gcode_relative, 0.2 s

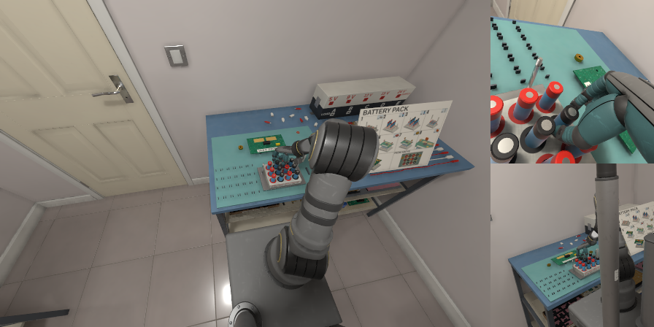R 426 -75 68, -13 22 -97, 87 50 0, 10, tips 13 24 104, 13 55 105, 5 37 56. Base. Camera 13 145 652, 60 -11 -80, -18 -98 0

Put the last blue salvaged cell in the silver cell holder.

G91 G1 X-0.8 Y0.3 Z17.2 A0.0 B0.0 C0.0 S11.3
M100 (thumb) -0.1 -1.0 0.1
M100 (index) 0.0 1.0 0.1
M100 (middle) 0.0 0.1 2.3
